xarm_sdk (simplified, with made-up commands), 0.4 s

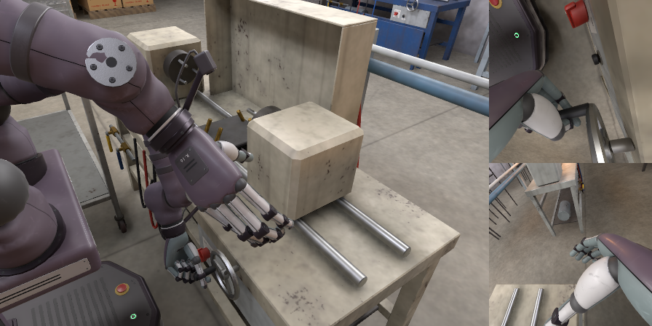R 419 -466 972, 73 4 -68, -18 -95 -25, 114, tips 15 -24 137, 21 109 141, 4 109 141, -13 110 136, -28 111 118. L 393 -270 539, 17 -90 -41, 24 -36 90, 0, tips 8 -46 135, 18 -31 132, 7 -40 65, -9 -36 57, -23 -36 52. Camera 176 -791 1301, 44 69 -57, 84 -54 0
right.set_servo_cartesian([418.6, -466.3, 972.1, -159.8, -43.3, -25.2])
right.set_gripper_position(850)
right.move_thumb(15.1, -24.4, 137.4)
right.move_index(21.1, 109.2, 140.6)
right.move_middle(3.9, 109.5, 140.5)
right.move_ring(-12.6, 110.0, 135.9)
right.move_little(-28.1, 111.1, 118.2)
left.set_servo_cartesian([392.7, -269.8, 539.2, 114.3, 8.9, 14.8])
left.set_gripper_position(0)
left.move_thumb(7.7, -45.5, 134.9)
left.move_index(18.3, -30.7, 131.6)
left.move_middle(6.9, -40.1, 65.0)
left.move_ring(-9.0, -36.1, 57.4)
left.move_little(-23.1, -35.7, 51.9)

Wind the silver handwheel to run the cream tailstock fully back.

right.set_servo_cartesian([418.7, -466.8, 972.1, -159.8, -43.3, -25.2])
left.set_servo_cartesian([395.0, -360.7, 524.4, 114.7, 8.7, 14.9])
left.move_thumb(20.6, -74.3, 120.4)
left.move_index(22.3, -14.0, 118.8)
left.move_middle(7.0, -37.4, 66.4)
left.move_ring(-9.0, -35.3, 57.9)
left.move_little(-23.2, -35.4, 51.9)
